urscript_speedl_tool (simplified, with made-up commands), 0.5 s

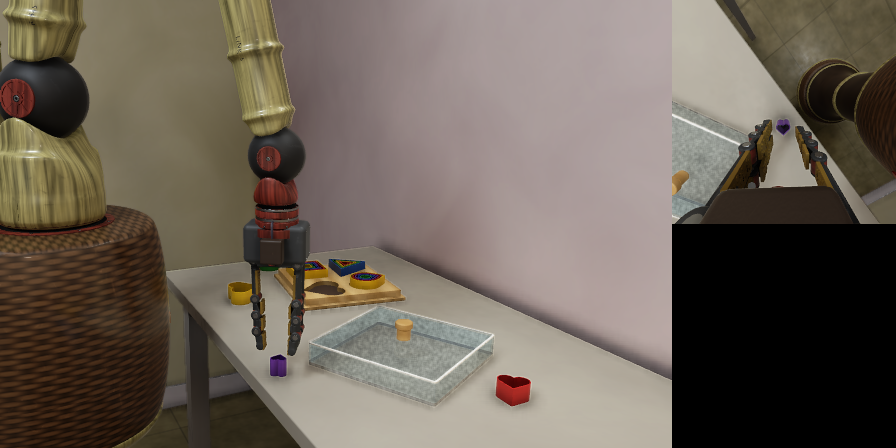R -82 383 905, 0 100 0, -99 0 11, 37. Base. Camera 446, 0 22 98, 100 -2 0

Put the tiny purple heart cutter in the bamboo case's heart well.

speedl(in_tool([-0.001, -0.001, 0.035, 0.00, 0.00, 0.00]), a=5)
rq_move(183)
set_base([0.000, 0.000, 0.000])
